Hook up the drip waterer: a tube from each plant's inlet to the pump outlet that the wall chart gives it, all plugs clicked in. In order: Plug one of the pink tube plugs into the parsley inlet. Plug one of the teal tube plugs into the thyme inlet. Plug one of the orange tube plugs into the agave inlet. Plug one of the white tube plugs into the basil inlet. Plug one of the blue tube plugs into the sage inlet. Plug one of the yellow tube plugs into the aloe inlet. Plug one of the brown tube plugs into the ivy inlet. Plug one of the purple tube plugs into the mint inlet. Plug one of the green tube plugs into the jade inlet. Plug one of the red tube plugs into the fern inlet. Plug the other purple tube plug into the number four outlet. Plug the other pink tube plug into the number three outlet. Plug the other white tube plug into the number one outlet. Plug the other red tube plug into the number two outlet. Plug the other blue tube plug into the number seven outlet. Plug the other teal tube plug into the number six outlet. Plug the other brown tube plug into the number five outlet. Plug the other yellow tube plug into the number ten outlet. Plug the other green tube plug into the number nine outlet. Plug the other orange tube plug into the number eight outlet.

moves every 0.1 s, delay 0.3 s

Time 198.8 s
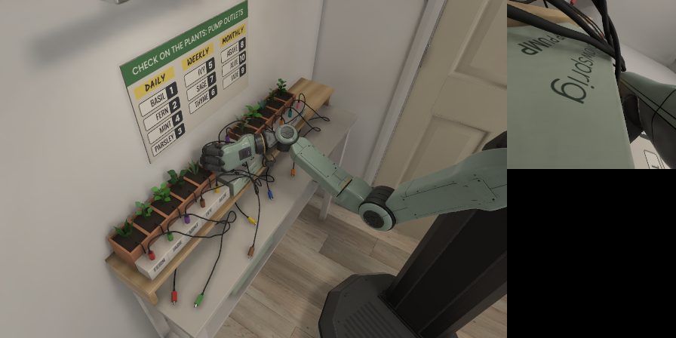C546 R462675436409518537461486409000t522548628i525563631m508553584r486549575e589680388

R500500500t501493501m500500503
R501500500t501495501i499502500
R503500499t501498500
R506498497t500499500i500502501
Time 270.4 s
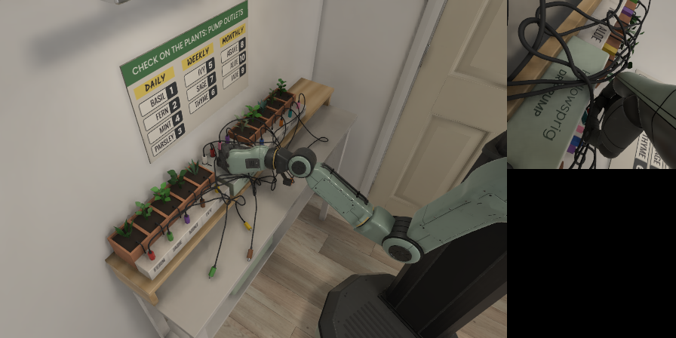C546 R480677443447521582416498446000t521549628i525561630m508554577r487551569e603690370

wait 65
R501500499
R502499497i503484488
R504497493t503510494i502491493m500500502r500499503
R506495491499500500500t502496501i499506498m500500507r500499506
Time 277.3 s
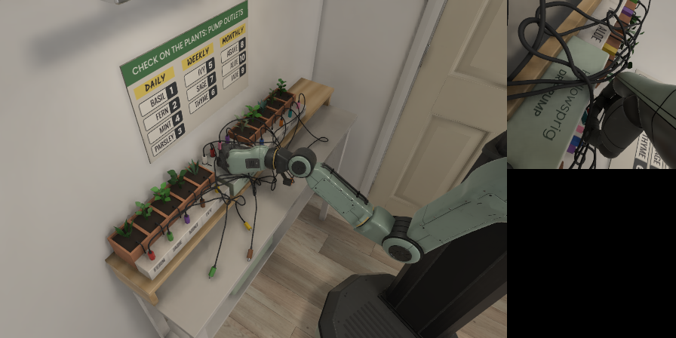C546 R480677443447521582416498446000t521549628i526561630m508554576r487552567e603690370

R508493490498499499500t501486502i497516500m500499512r500496509
R510490490498498498500t501485503i498516501m500499510r500497508
R512486492495495496500r500499506
R513482495492493494500t500496500m500500502
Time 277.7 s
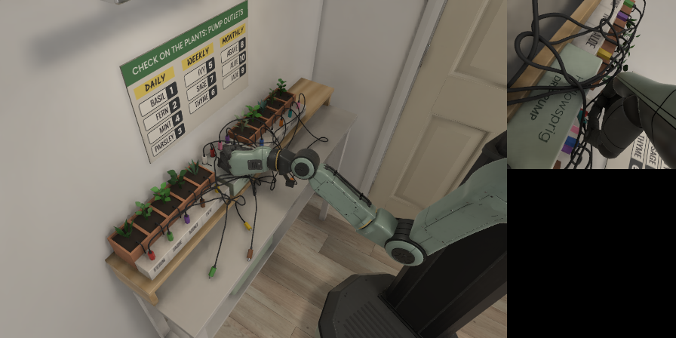C546 R482676440447522582416497446000t522548627i525564629m508553581r487550572e605691369

R514480500490491492500t500499499
R514481504489490491500m500500501
R515484509488489490500
R515486513488489490500
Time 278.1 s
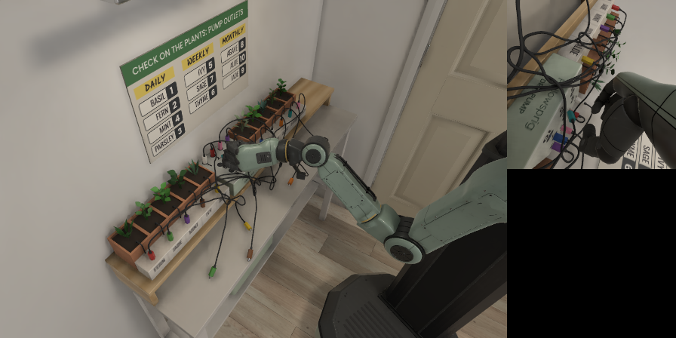C546 R487670436442533575420498439012t522534629i523578631m508553589r487548579e605691370

R512489512490491492500
R508493508493494494500
R504497504496497497500
hold
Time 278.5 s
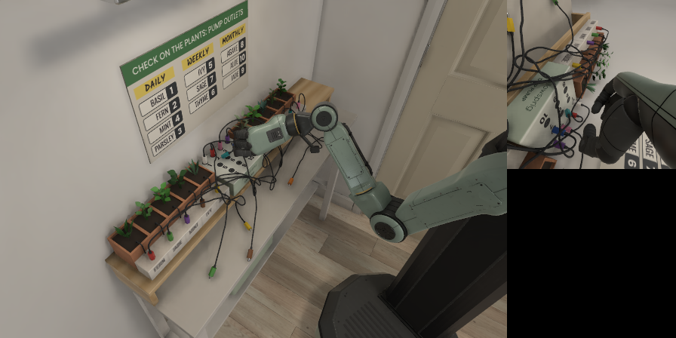C546 R493664439437552558431498428012t522534629i523579631m508553590r487549579e598685383

hold
R499499499499505499500
R498498497498510498500
R496497494496515497500
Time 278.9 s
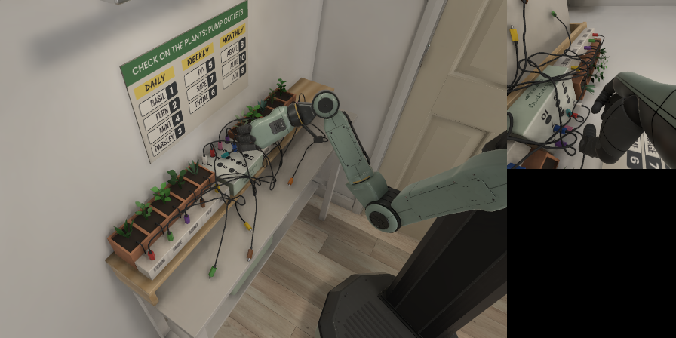C546 R495663440437557553434497425012t522534629i523579631m508553590r487549579e595682388

R495496493494521497500
R493495494493524497500
R493495494493524497500
R493495494493524498500
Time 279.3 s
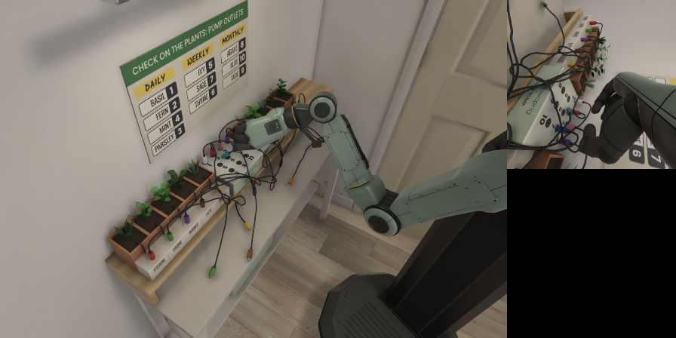C546 R494662439450562560421496438012t522534629i523579631m508553590r487549579e593683386

R493496494493525499500
R492497495493525500500
R492497496493525500500
R492497497493525501500
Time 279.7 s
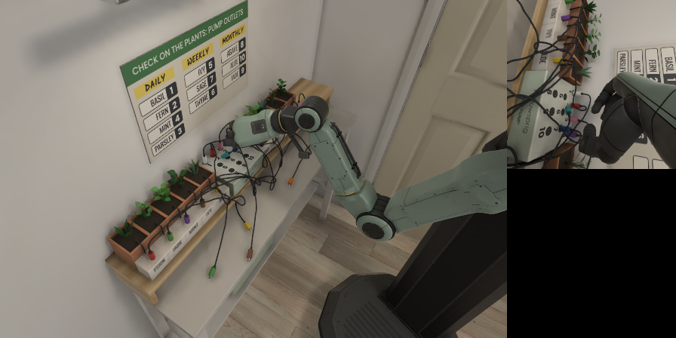C546 R492661437476571566404494472012t522534629i523579631m508553590r487549579e586681381

R492498497493525502500
R492499497493524502500
R492500498494524503500
R492501499494524504500
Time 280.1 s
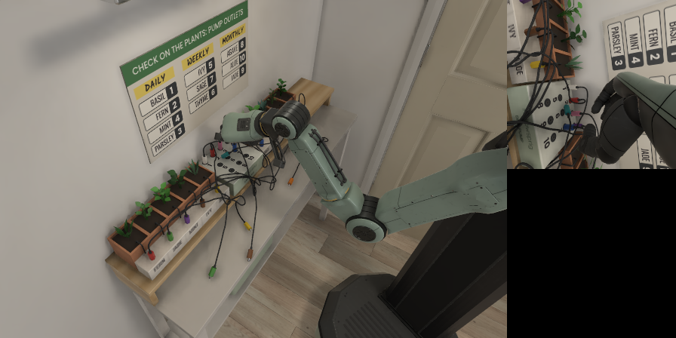C546 R490660435500578562401491511012t522534629i523579631m508553590r487549579e577677377

R492501499494525504500
R493502500495525505500
R493503500495524506500
R494504501496524506500
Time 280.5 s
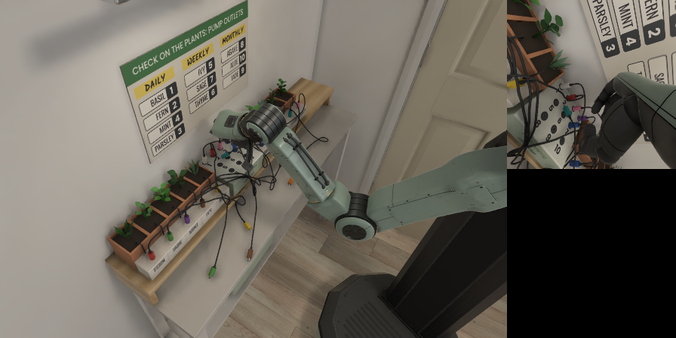C546 R487661434517585550413490548012t522534629i523579631m508553590r487549579e568671375

R494504502497524506500
R494505502497524507500
R494506502498524507500
R495507503499524506500
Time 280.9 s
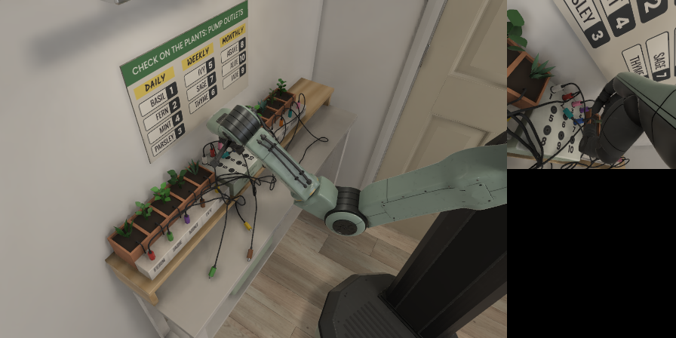C546 R485663434526590535438488578012t522534629i523579631m508553590r487549579e560664374

R495509503499523505500
R495512504500522504500
R495514505500520502500
R495516505500514501500
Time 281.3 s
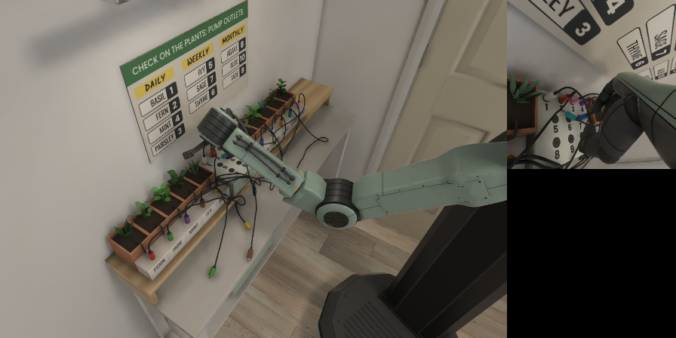C546 R483666435527594522473486595012t522534629i523579631m508553590r487549579e553657374

R495516506500508501500
R497511504
R499506502
R500503501
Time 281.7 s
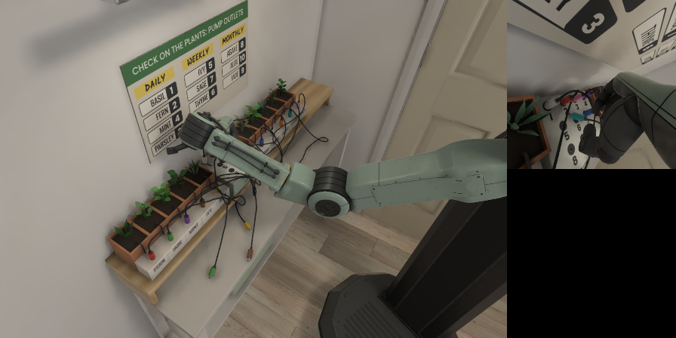C546 R480673436530594514499486599012t522534629i523579631m508553590r487549579e547649376

R500501500500500500500
hold
hold
R501502501
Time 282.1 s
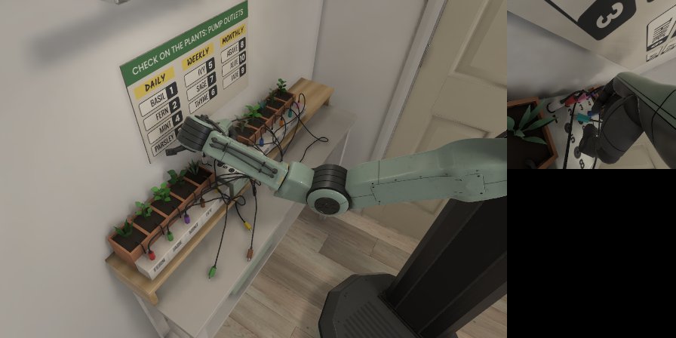C546 R480675437529595514500486599012t522534629i523579631m508553590r487549579e547648377

R502505503
R503507505500499500500
R504509506
R504510507
R503510506t500502500i500498500
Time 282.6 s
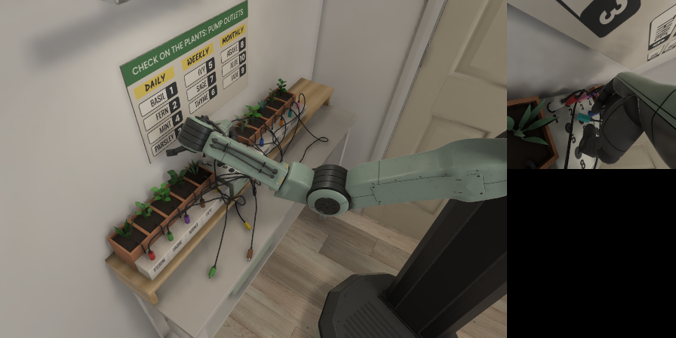C546 R480676438529595514500486599012t522534629i523579631m508553590r487549579e547648377

R502508505t500505500i501495500
R502506504
R502503502i501495500
Ri500495500
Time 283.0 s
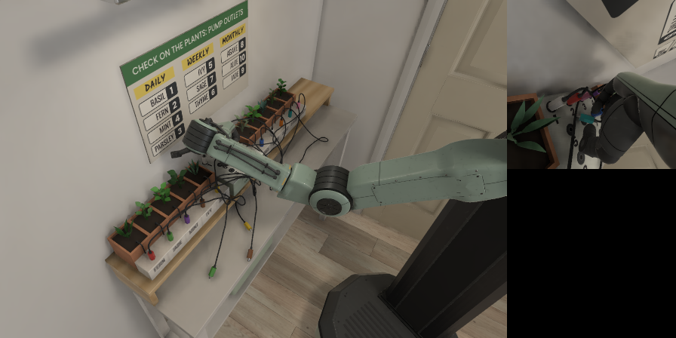C546 R482680441529595514499486599012t522535629i523578631m508553590r487549579e549650378

Rt500501500i500495500
Rt500502500i500495500
Rt500502499i500497499
Rt501510495i502490495m500500497r500500497
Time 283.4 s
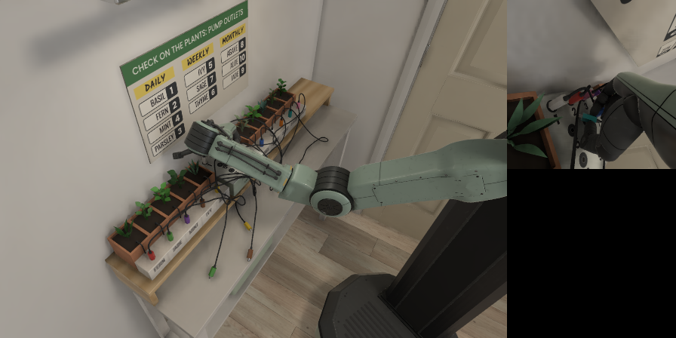C546 R482682442529595514499485599004t522539629i524571631m508553590r487549579e549651378

Rt502517491i503484490m500499496r500500496
Rt502519490i504482489
Ri502483490m500500496r500500497
R499499499m500500496r500500497
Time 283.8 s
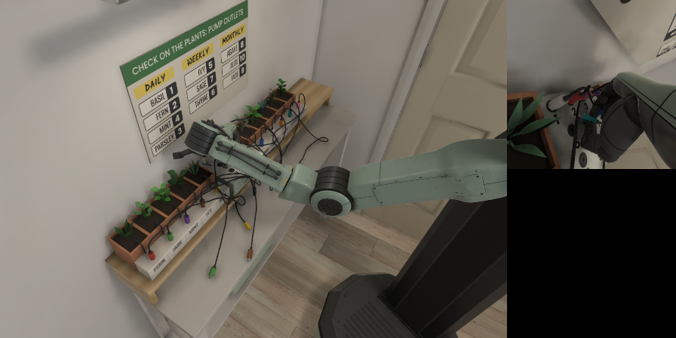C546 R482682442529595514499485599001t522540628i524568630m508553589r487549579e549651378

R499496498m500500496r500500497
R498493497m500500496r500501497
R497491495m500500496r500501497
R497490494
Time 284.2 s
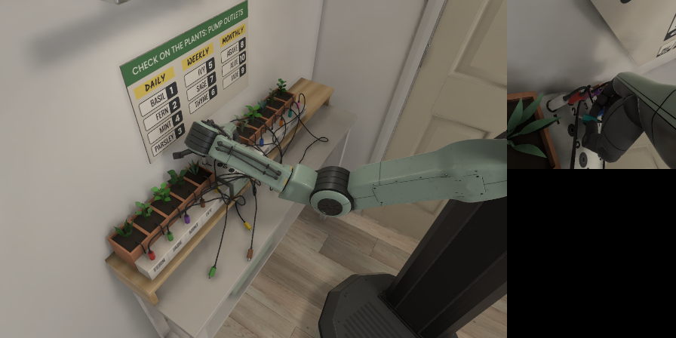C546 R482682442529595514499486599000t521542628i525567629m508552583r487549574e549651378

R497492494m500501497r500501497
R498494496
R499497498
Rm500501499r500501499
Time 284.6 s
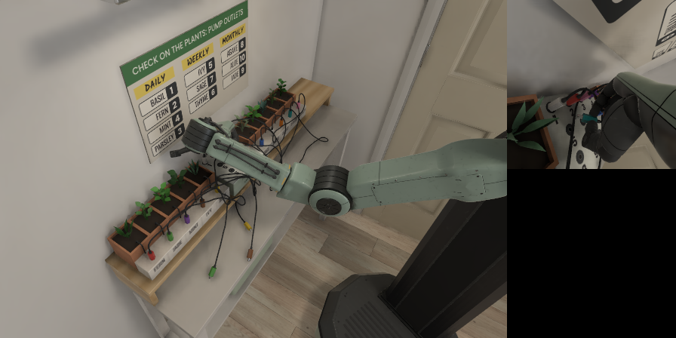C546 R481678440529595514499486599000t521542628i525567629m508552579r487550570e548649378

hold
hold
R502493498500498501500
R504486496500495500500
R505483495501489499500
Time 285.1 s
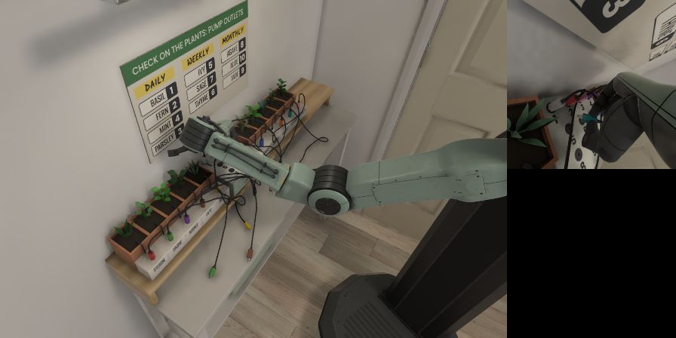C546 R480677439529595514499486599000t521542628i525567629m508554576r487551568e547649377

R505482494501483497500
R505484494503480495500
R504487495504479493500
R503490496506479491500
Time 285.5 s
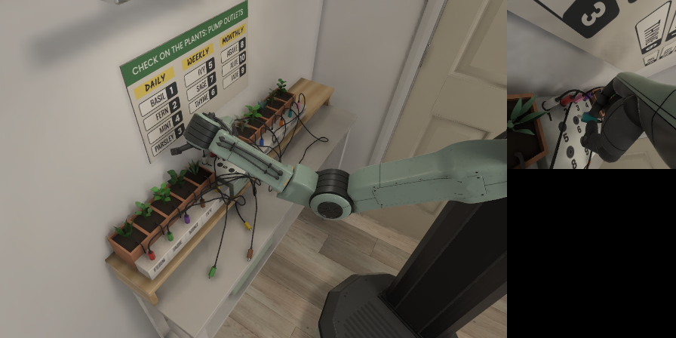C546 R482672438528594517490485598000t521542628i525567629m508554576r487551568e550652376

R502492496507479491500
R502494495508479491500
R503495496508480492500
R503496497509480492500
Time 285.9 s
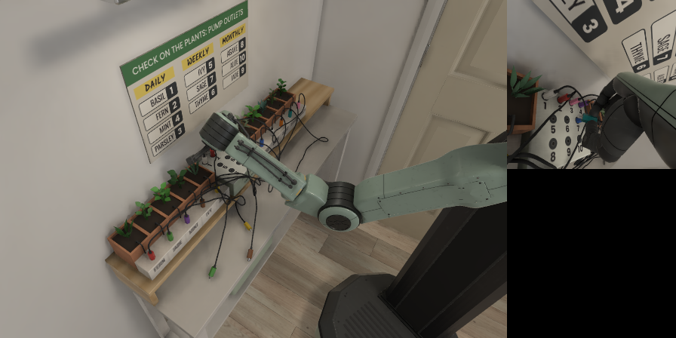C546 R483665436530590532458482589000t521542628i525567629m508554576r487551568e555660373

R502497497510479493500
R502498498510479494500
R503499499510479494500
R503500499511480495500
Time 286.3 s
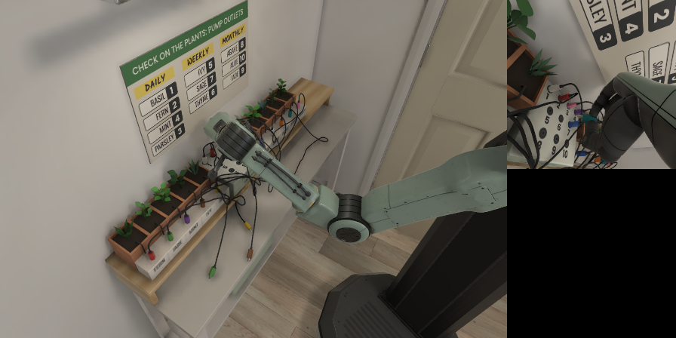C546 R484663435527581552430479569000t521542628i525567629m508554576r487551568e562668370

R502502499512480496500t503517492i503485492
R501503500512480496500t503514493i502487493
R501504501511480497500t502512494i502489494
R502504502511480497500t502511495i502490495
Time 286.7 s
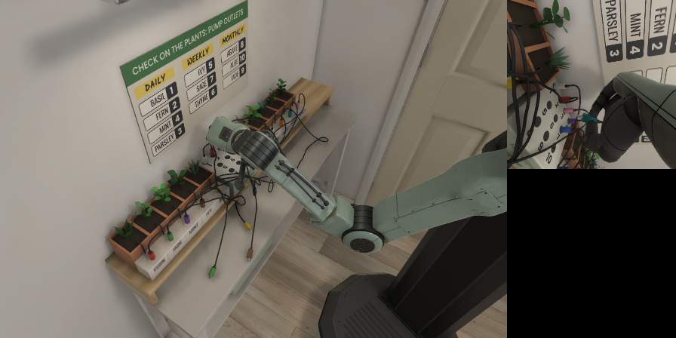C546 R485661435514569571411478539000t521542628i525567629m508554576r487551568e572676368

R501505503512479498500t502512494i502489494
R500506504512479499500t503518491i503484491
R500508504512480500500t503519490i503483490
R500508505511481500500
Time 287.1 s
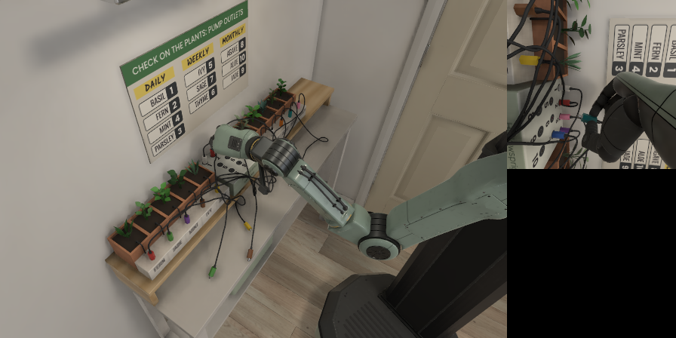C546 R484662436494554584402480506000t521541628i525567630m508554576r487551568e585683368

R500508506511482500500i502483490
R498509507511483501500
R497511507511486502500
R496511508510489502500
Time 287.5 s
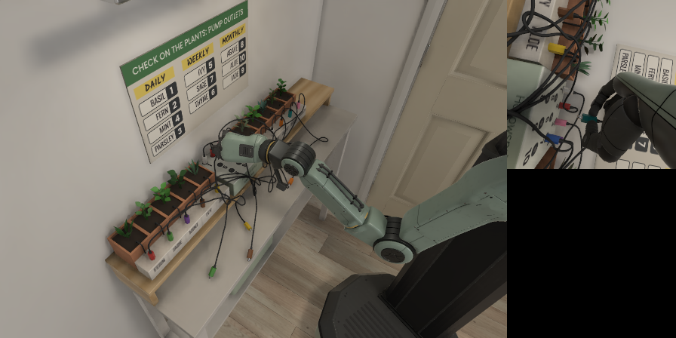C546 R483664438468539586405483472000t521542628i527566630m508554576r487551568e597688368

R495511509507493501500
R495510508504496501500
R496507505502498500500
R497504502
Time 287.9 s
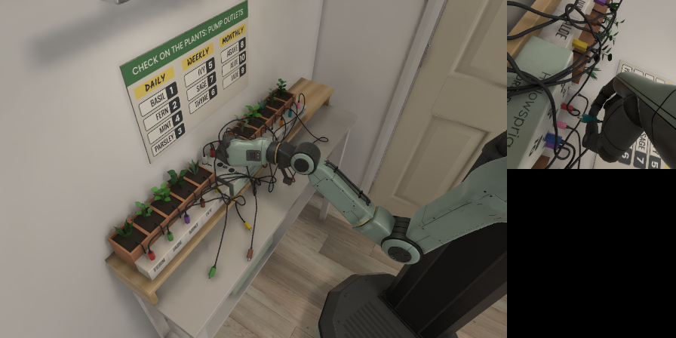C546 R481668440449524583414488450000t521542628i526566630m508554576r487551568e603690370

hold
R500500500
hold
hold
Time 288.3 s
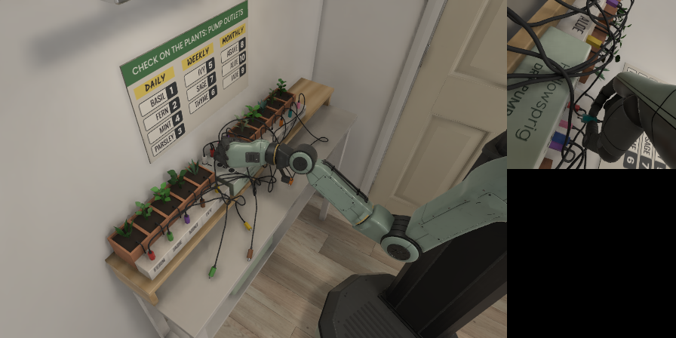C546 R479671443446520582416489447000t521542628i526566630m508554576r487551568e602690371

R504495498497501499500
R509489495493502498500
R516482491488503497500
R523477488483505495500
R530475487479506494500
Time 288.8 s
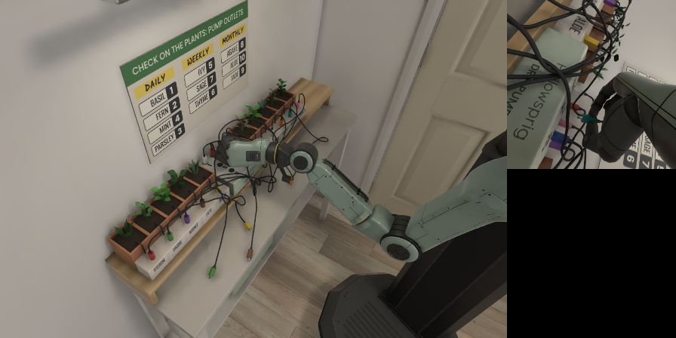C546 R480670442447524581415488448000t521542628i526566630m508554576r487551568e602690371

R533477488478507493500
R535483488478507493500
R537489488478507493500t505519490
R537498490479506493500
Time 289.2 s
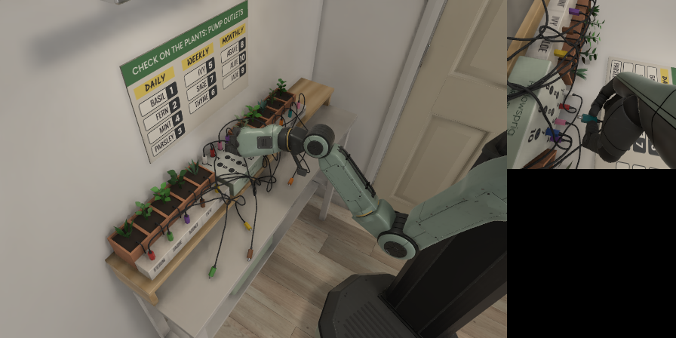C546 R492661437455548575411482458000t521542628i526566630m508554576r487551568e601689372

R535508492479506493500
R531519494479507493500
R527528496478507493500
R522536498478506493500
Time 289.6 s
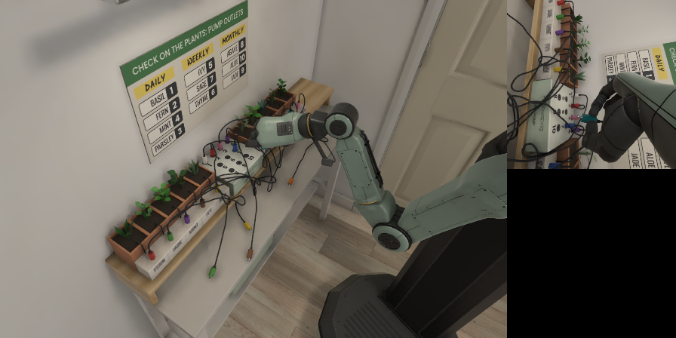C546 R508659431467573559406480473000t521542628i526566630m508554576r487551568e598687377

R518541500479506493500
R513545502479506493500
R510547503478506494500
R507550504479506494500
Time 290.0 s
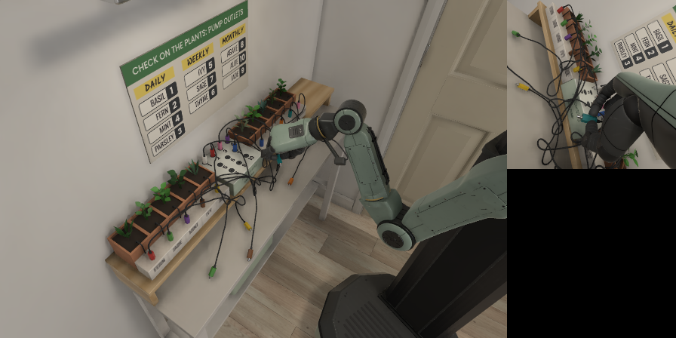C546 R520674429480591535402483488000t521542628i526566630m508554576r487551568e602688378

R505552504480506494500
R503552504481506494500
R502551504483505495500
R501544503487504497500
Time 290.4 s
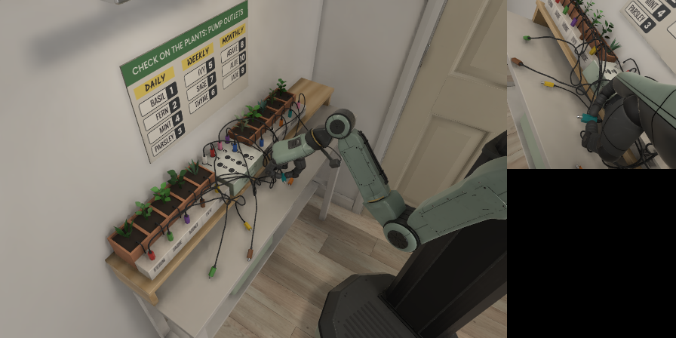C546 R524696429491599505400491502000t521542628i526566630m508554576r487551568e607689378

R501535502492503498500t504516493i502486493
R500522500496502499500t501506498i500494498
R500512499t500500499i501500500
R500505500t500500499
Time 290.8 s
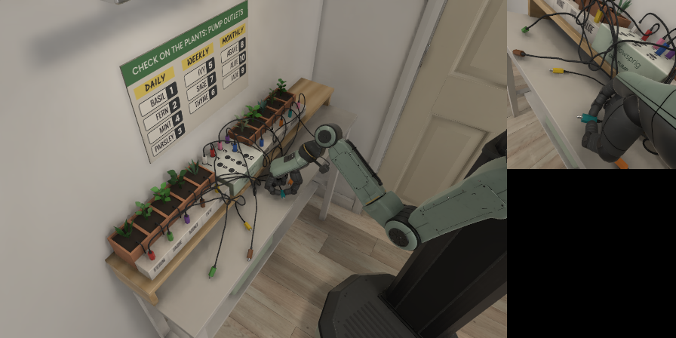C546 R525717429498598481400500510000t521541628i526566630m508554576r487551568e609689379

R500502500t500500499i501501499
Rt500500499
Rt500498499i500502499
Rt500494500i499508500m500499503r500499503
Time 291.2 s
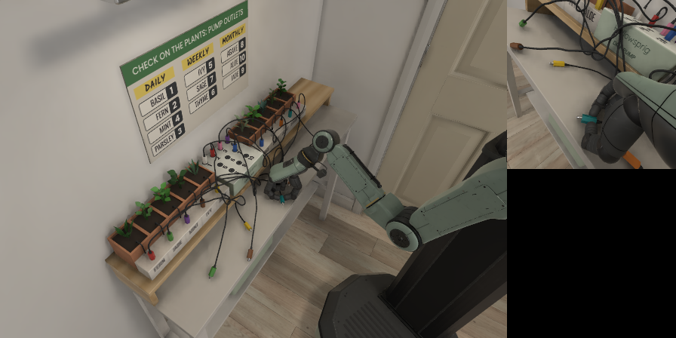C546 R525722429498598479401500511003t521539629i525568631m508554576r487551568e609690378

R500499500t501491501i498512500m500499508r500499506
R500496500500499500500t501495501i498508501m500498509r500499506
R501493500500497500500t501500500m500500508r500499507
R502492501500492500500t501503500m500500505r500499506
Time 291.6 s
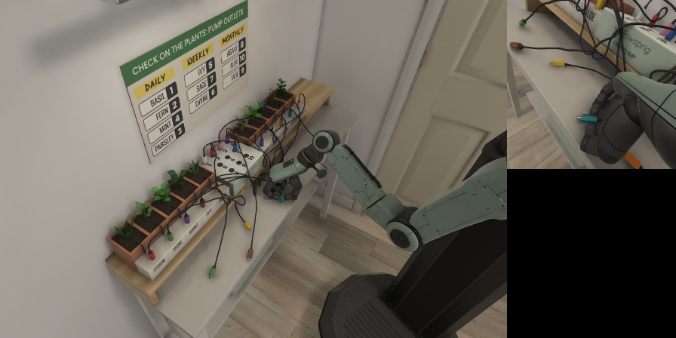C546 R525722429498598479401500511009t521535628i525574630m508553578r487551569e609690378

R502493501500488500500i500499500m500500504r500499505
R502495501500488500500t500501500m500500502
R502498501500490500500
R501499500500494500500
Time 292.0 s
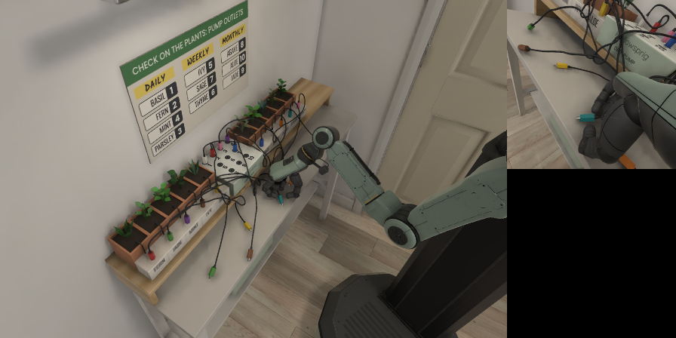C546 R526719429500598480400500502013t522533629i523579631m508552588r487549578e608689380

hold
hold
R499500500500498500500
R499500499501494500500
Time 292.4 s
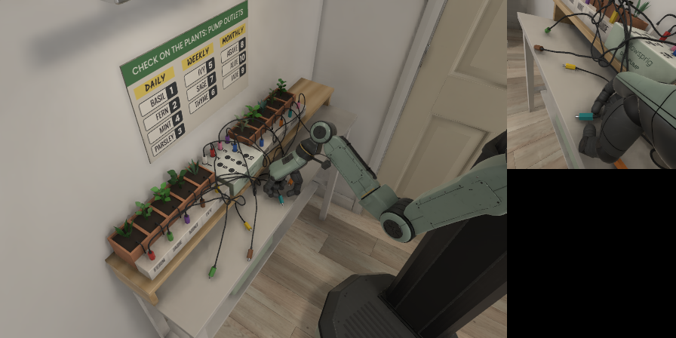C546 R527718429502598480401500490012t522534629i523579630m508552589r487549580e606687384

R498499499502489500500
R497499499503485501500
R496500498504482502500
R496500498505481502500
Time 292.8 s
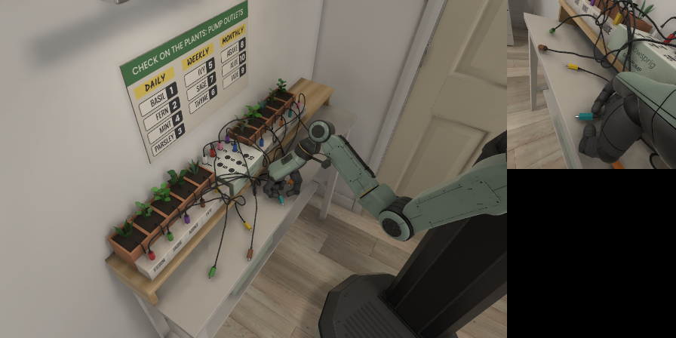C546 R526718429503598481401500484012t522534629i523579630m508552589r487549580e605687385

R497500498504481501500
R497499499503483501500
R497499499503488501500
R498499500502493501500
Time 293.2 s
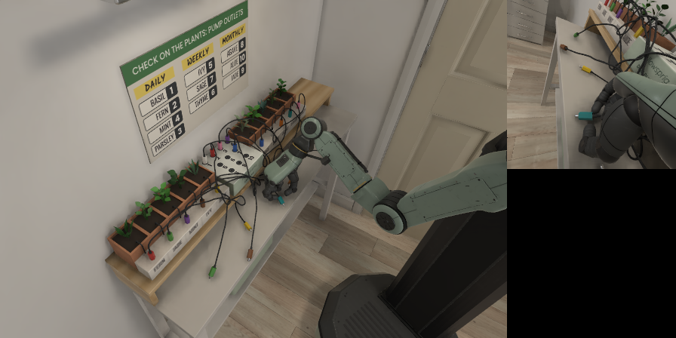C546 R525718429505599489410500457012t522534629i523579631m508552589r487549580e601684388

R500500500
hold
hold
R500500499501497501500
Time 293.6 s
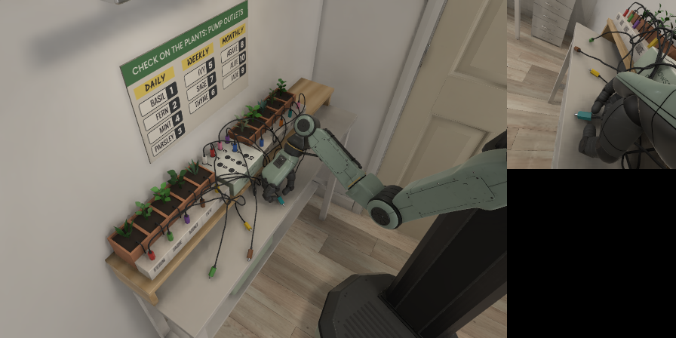C546 R524718429505600493418500443012t522534629i523579631m508552589r487549580e597682391

R499500498502493502500
R498500496503488503500
R497500495505484505500
R497500494506481506500
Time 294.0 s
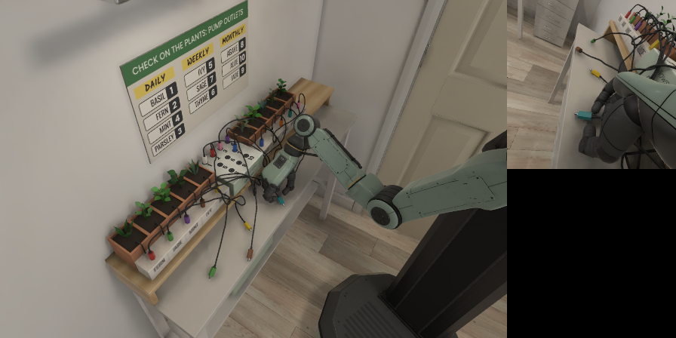C546 R524718429504600494420500440012t522534629i523579631m508552589r487549580e597682391

R497501494505481506500
R498504496504485504500
R498507498503491502500t500501500i500498500
R499508499501495501500t500504500i500495500
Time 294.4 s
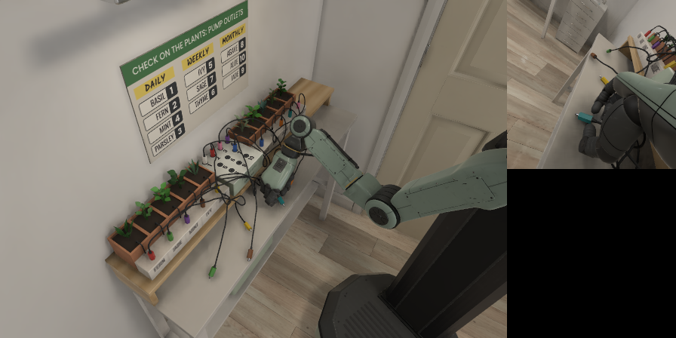C546 R522718427497600502438500422012t522534629i523579631m508552589r487549580e596681391

R500508499
R500505500t500504500i501495500
R500503500i501495500
Ri501495500
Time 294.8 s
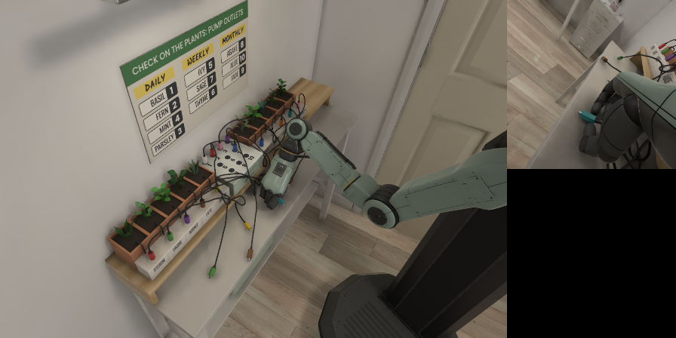C546 R521721426493600505448500414009t522536629i524575631m508552589r487549580e594681391

Rt500502500i500496501
Rt500503500i500496501
Rt500504500i500496501
Rt500505499i501495500
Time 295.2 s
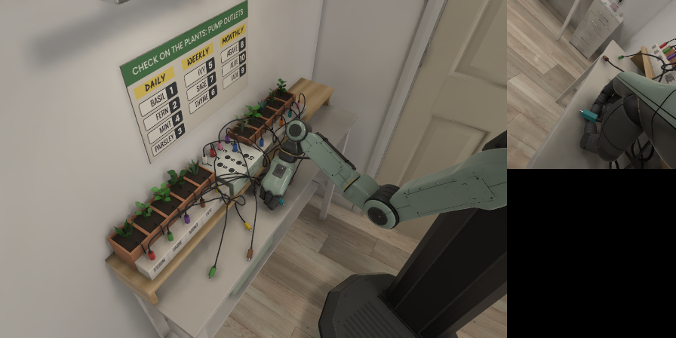C546 R521722426493600505448500415002t522539629i525569630m508552589r487549580e594681391

Rt500501499i500499500
R501500500t501507496i501494496m500500498r500500498
R501498500t501514493i502488493m500500496r500500496
R500495500t502518491i503484490
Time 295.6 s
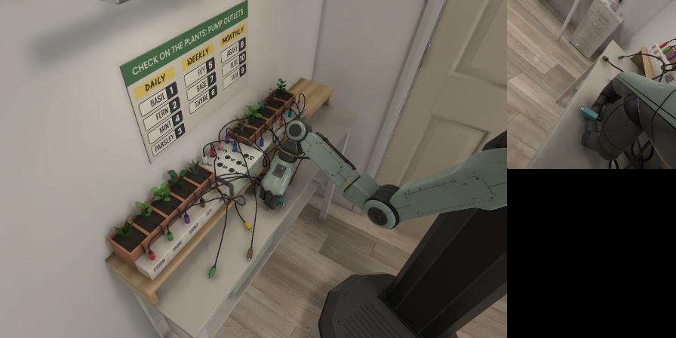C546 R521722426493600505448500415000t522544629i525564630m508552589r487549580e594681391

R500492500m500500496r500500497
R500493500t503515492i502486492m500500496r500500497
R500495500t503516491m500500496r500500497
Rt503516491i503485491m500500496r500500497
